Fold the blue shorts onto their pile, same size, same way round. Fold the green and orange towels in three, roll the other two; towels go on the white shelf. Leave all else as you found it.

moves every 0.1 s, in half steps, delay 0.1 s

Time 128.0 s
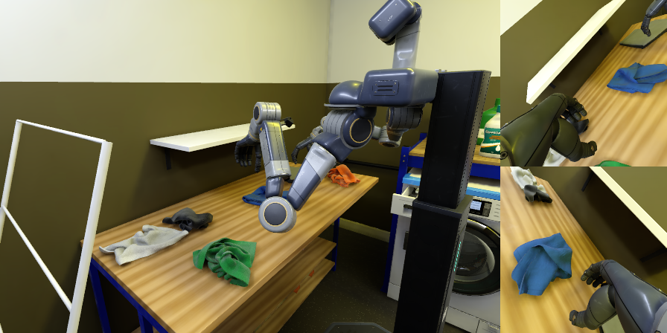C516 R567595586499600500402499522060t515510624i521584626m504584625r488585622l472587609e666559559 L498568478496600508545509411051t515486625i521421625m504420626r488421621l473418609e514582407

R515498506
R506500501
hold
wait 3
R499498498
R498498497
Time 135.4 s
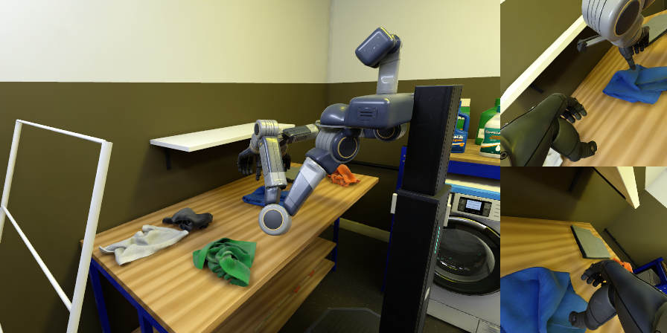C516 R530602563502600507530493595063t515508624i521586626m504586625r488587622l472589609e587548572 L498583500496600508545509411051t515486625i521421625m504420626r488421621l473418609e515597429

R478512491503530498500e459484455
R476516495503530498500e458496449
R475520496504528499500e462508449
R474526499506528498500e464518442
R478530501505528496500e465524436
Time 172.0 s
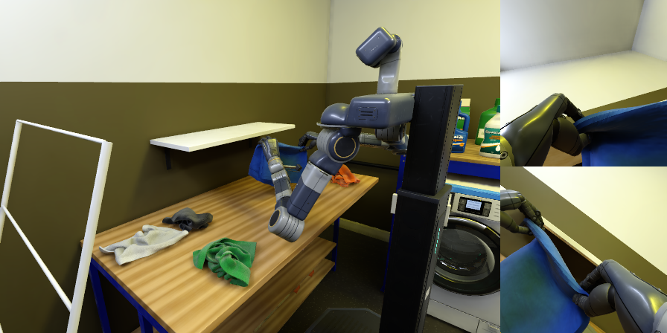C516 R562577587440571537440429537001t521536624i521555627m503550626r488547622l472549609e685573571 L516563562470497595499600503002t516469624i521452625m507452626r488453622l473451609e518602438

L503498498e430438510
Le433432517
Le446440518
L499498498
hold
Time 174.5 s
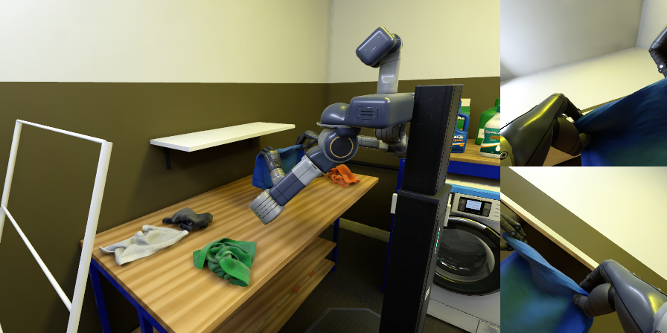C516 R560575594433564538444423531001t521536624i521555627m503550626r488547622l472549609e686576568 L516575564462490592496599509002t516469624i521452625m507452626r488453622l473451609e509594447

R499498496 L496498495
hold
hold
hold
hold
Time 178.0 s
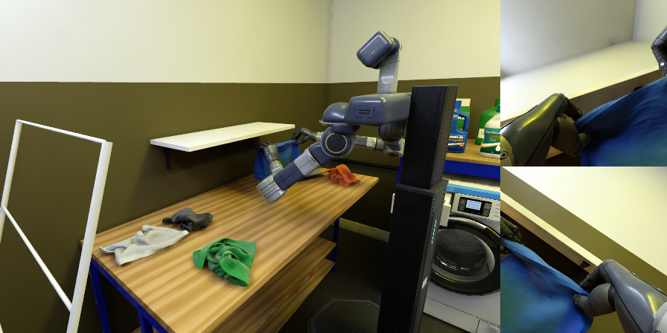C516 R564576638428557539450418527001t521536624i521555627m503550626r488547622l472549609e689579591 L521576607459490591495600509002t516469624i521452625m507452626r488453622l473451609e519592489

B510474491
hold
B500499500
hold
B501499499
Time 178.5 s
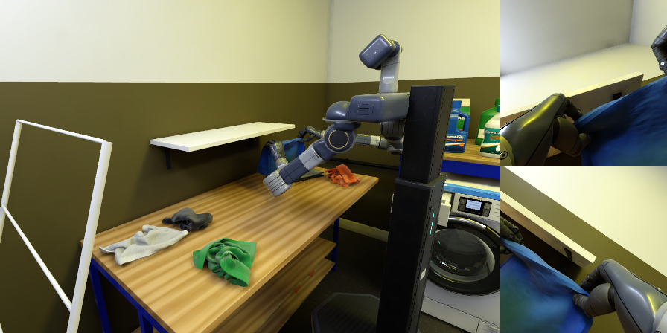C516 R569575643428557540450418527001t521536624i521555627m503550626r488547622l472549609e694579597 L526575612460489591496599510002t516469624i521452625m507452626r488453622l473451609e522592496

B501497499
B502495498
B502494498
B502494498
B502494498
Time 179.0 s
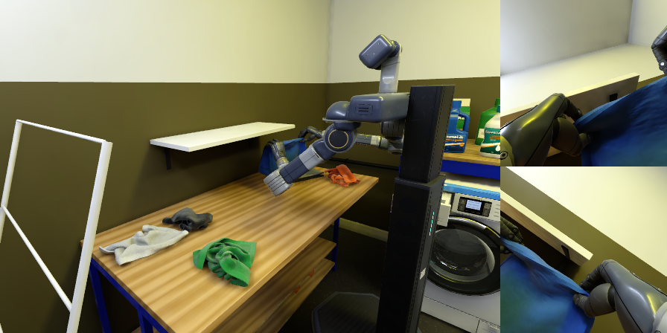C516 R572575647428557540450418528001t521536624i521555627m503550626r488547622l472549609e696579598 L529576617461490592496599509002t516469624i521452625m507452626r488453622l473451609e524592500

B503494498
B503493498
B503492497
B503491497
B504491497
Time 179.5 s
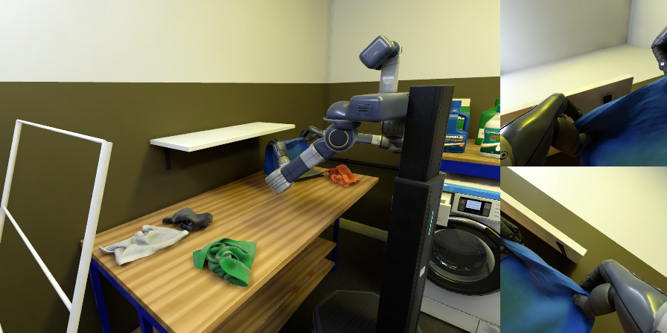C516 R576575651429557541451418528001t521536624i521555627m503550626r488547622l472549609e700579601 L532576621462490592496599509002t516469624i521452625m507452626r488453622l473451609e526592504

B504491497
B504491497
B503491497
B503490496
B504490496
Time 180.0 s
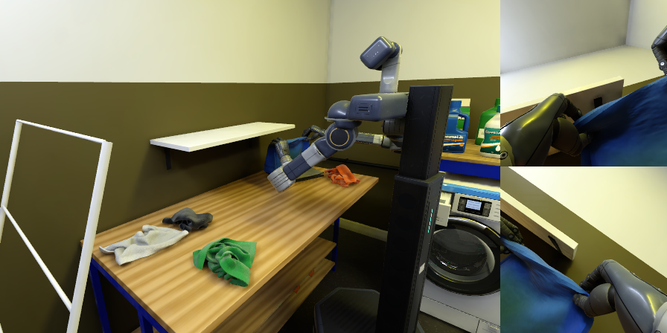C516 R580575657429557542451418529001t521536624i521555627m503550626r488547622l472549609e704579605 L536576627463490592496599509002t516469624i521452625m507452626r488453622l473451609e529592511

B504490497
B504490497
B504490497
B504491497
B503491497
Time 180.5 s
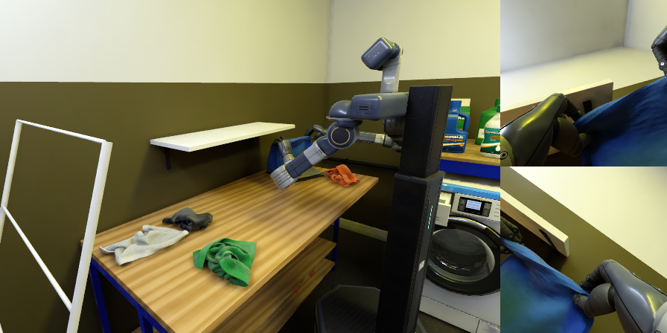C516 R585575663430557543451418530001t521536624i521555627m503550626r488547622l472549609e708579610 L541576634464490593496599509002t516469624i521452625m507452626r488453622l473451609e532592517

B503492497
B503492497
B503492497
B503493497
B503494498
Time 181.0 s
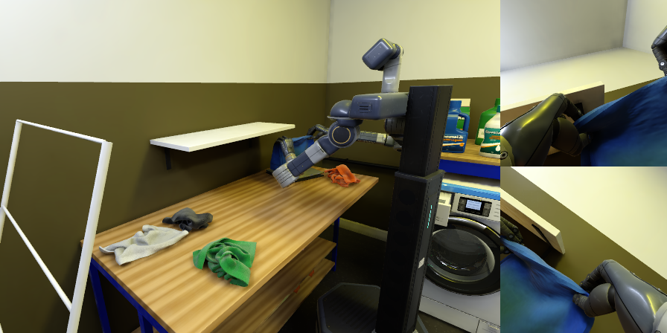C516 R590575667430557543452418530001t521536624i521555627m503550626r488547622l472549609e712579613 L545576639466490593496599510002t516469624i521452625m507452626r488453622l473451609e534592522

B502494498
B502495498
B502496498
B501496499
B501497499
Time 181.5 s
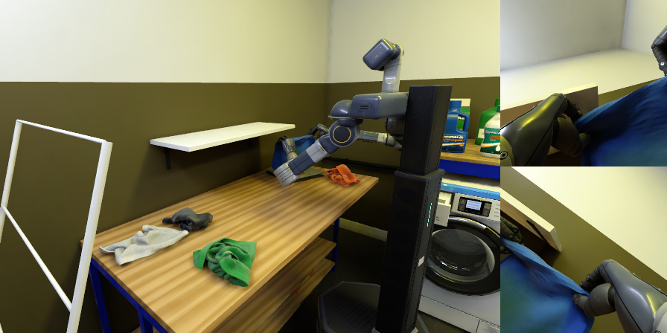C516 R592575670431557544452418531001t521536624i521555627m503550626r488547622l472549609e714579615 L547576642466490594496599510002t516469624i521452625m507452626r488453622l473451609e536592525

B501498499
hold
hold
hold
hold
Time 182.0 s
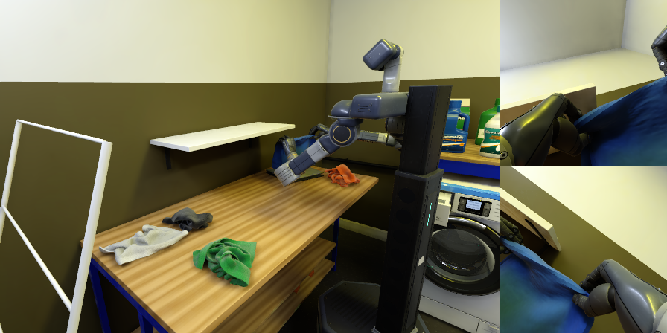C516 R593575670431557544452418531001t521536624i521555627m503550626r488547622l472549609e714579615 L548576643466490594496599510002t516469624i521452625m507452626r488453622l473451609e536592526

hold
hold
hold
hold
hold
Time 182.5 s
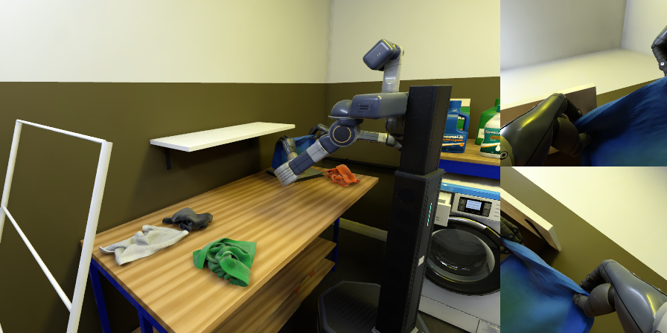C516 R593575670431557544452418531001t521536624i521555627m503550626r488547622l472549609e714579615 L548576643466490594496599510002t516469624i521452625m507452626r488453622l473451609e536592526

hold
hold
hold
hold
hold
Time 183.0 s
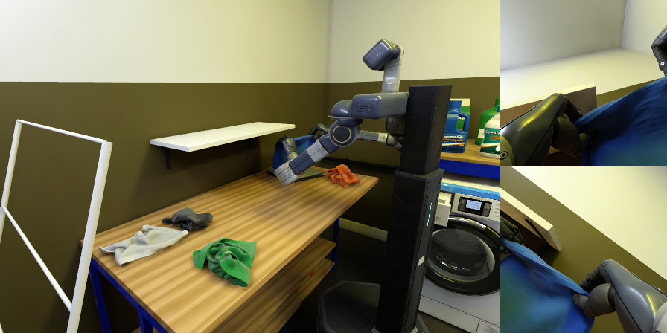C516 R593575670431557544452418531001t521536624i521555627m503550626r488547622l472549609e714579615 L548576643466490594496599510002t516469624i521452625m507452626r488453622l473451609e536592526

hold
hold
hold
hold
hold
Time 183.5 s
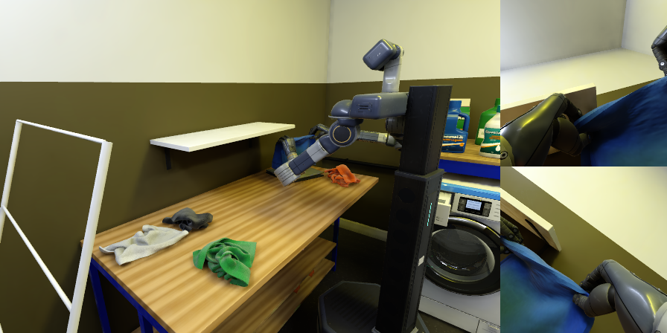C516 R593575670431557544452418531001t521536624i521555627m503550626r488547622l472549609e714579615 L548576643466490594496599510002t516469624i521452625m507452626r488453622l473451609e536592526

hold
hold
hold
hold
hold
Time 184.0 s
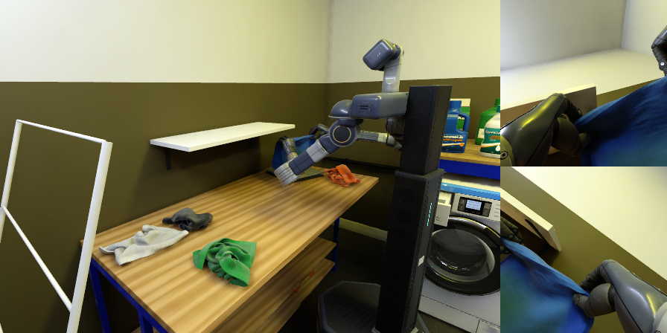C516 R593575670431557544452418531001t521536624i521555627m503550626r488547622l472549609e714579615 L548576643466490594496599510002t516469624i521452625m507452626r488453622l473451609e536592526

hold
hold
hold
hold
hold
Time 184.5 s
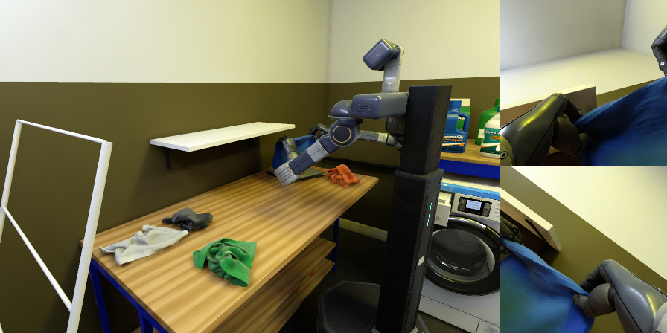C516 R593575670431557544452418531001t521536624i521555627m503550626r488547622l472549609e714579615 L548576643466490594496599510002t516469624i521452625m507452626r488453622l473451609e536592526

hold
hold
hold
hold
hold
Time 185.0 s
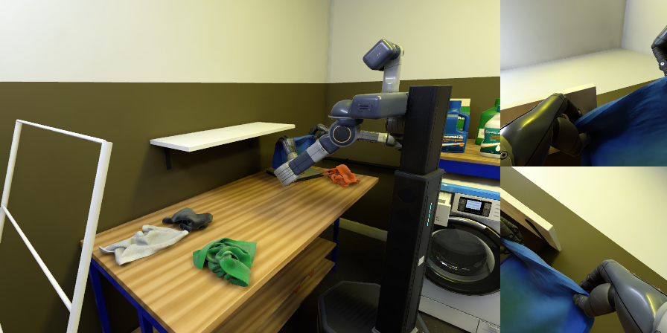C516 R593575670431557544452418531001t521536624i521555627m503550626r488547622l472549609e714579615 L548576643466490594496599510002t516469624i521452625m507452626r488453622l473451609e536592526

hold
hold
hold
hold
hold
hold
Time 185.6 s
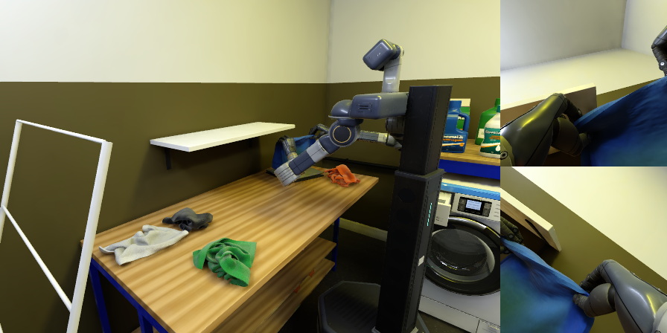C516 R593575670431557544452418531001t521536624i521555627m503550626r488547622l472549609e714579615 L548576643466490594496599510002t516469624i521452625m507452626r488453622l473451609e536592526

hold
hold
hold
hold
hold
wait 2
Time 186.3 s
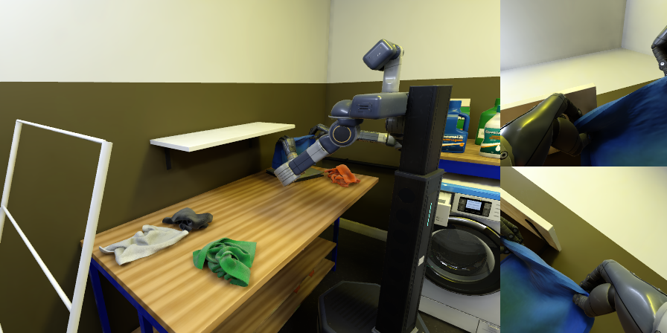C516 R593575670431557544452418531001t521536624i521555627m503550626r488547622l472549609e714579615 L548576643466490594496599510002t516469624i521452625m507452626r488453622l473451609e536592526

hold
Re499490506
Re503482510
Re503480510
Re503478510
